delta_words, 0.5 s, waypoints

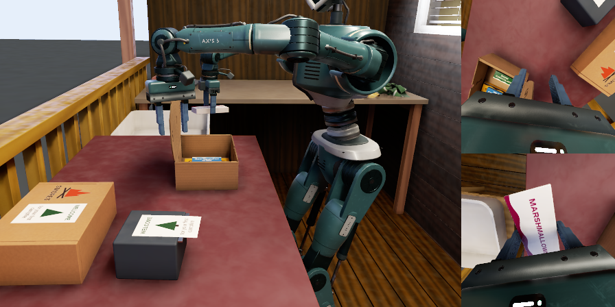R -82 343 1552, -2 100 4, 38 5 -92, 71. L -139 258 923, 3 100 -1, -92 3 -39, 47. Base. Camera 476, 0 33 94, 100 -1 0

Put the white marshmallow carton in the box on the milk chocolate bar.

R right 5 down 1 near 196 tipnear 2 cw 11 close 2 L left 10 up 3 near 2 tipnear 1 cw 3 open 1 B500500500
